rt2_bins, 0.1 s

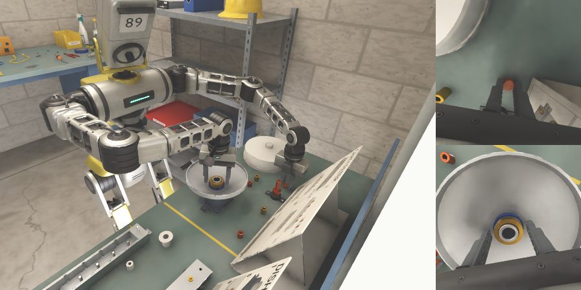R 403 65 99, 0 0 -100, -82 -58 0, 60. L 553 301 19, 0 0 -100, 100 2 0, 18. Base. Camera 824 -459 668, -53 65 -54, 76 65 4

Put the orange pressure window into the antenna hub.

0 128 128 130 128 128 128 117 128 128 128 128 128 128 254 128 128 128
